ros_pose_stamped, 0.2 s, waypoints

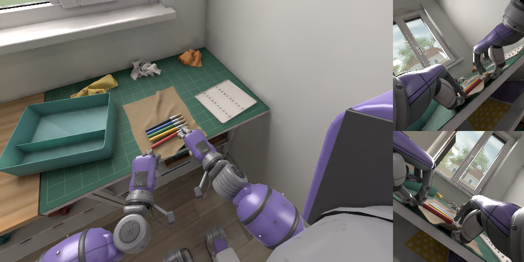R 416 -98 26, 66 12 -75, 73 13 67, 24, tips 15 28 124, 24 67 125, 6 66 125, -10 40 66. L 395 16 30, 66 -24 -71, -67 24 -70, 0, tips 15 -36 124, 24 -46 124, 5 -44 124, -10 -43 56. Base. Head -23 56. Camera 152 -28 499, 51 -22 -83, -40 -92 0
right_pose: {position: {x: 0.4165, y: -0.0984, z: 0.0264}, orientation: {x: 0.600, y: 0.716, z: 0.273, w: 0.229}}
right_gripper: {position: 0.0239}
right_thumb: {thumb_x: 0.0151, thumb_y: 0.0275, thumb_z: 0.1242}
right_index: {index_x: 0.0238, index_y: 0.0666, index_z: 0.1254}
right_middle: {middle_x: 0.0064, middle_y: 0.0663, middle_z: 0.1253}
right_ring: {ring_x: -0.0099, ring_y: 0.0402, ring_z: 0.0660}
left_pose: {position: {x: 0.3955, y: 0.0162, z: 0.0297}, orientation: {x: -0.530, y: 0.758, z: -0.311, w: 0.219}}
left_gripper: {position: 0.0000}
left_thumb: {thumb_x: 0.0153, thumb_y: -0.0359, thumb_z: 0.1236}
left_index: {index_x: 0.0242, index_y: -0.0462, index_z: 0.1241}
left_middle: {middle_x: 0.0052, middle_y: -0.0443, middle_z: 0.1240}
left_ring: {ring_x: -0.0102, ring_y: -0.0431, ring_z: 0.0562}
base: {forward: 0.0000, left: 0.0000, turn_left: 0.000}
head: {pan: -0.409, tilt: 0.983}

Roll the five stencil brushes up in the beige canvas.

right_pose: {position: {x: 0.4169, y: -0.1016, z: 0.0266}, orientation: {x: 0.601, y: 0.715, z: 0.273, w: 0.229}}
right_gripper: {position: 0.0241}
right_thumb: {thumb_x: 0.0149, thumb_y: 0.0273, thumb_z: 0.1242}
right_index: {index_x: 0.0240, index_y: 0.0667, index_z: 0.1255}
right_middle: {middle_x: 0.0064, middle_y: 0.0668, middle_z: 0.1253}
right_ring: {ring_x: -0.0099, ring_y: 0.0395, ring_z: 0.0658}
left_pose: {position: {x: 0.3953, y: 0.0163, z: 0.0301}, orientation: {x: -0.530, y: 0.758, z: -0.311, w: 0.219}}
left_thumb: {thumb_x: 0.0163, thumb_y: -0.0497, thumb_z: 0.1189}
left_index: {index_x: 0.0214, index_y: -0.0400, index_z: 0.1212}
left_middle: {middle_x: 0.0050, middle_y: -0.0395, middle_z: 0.1211}
left_ring: {ring_x: -0.0101, ring_y: -0.0425, ring_z: 0.0569}
base: {forward: -0.0001, left: -0.0002, turn_left: 0.000}
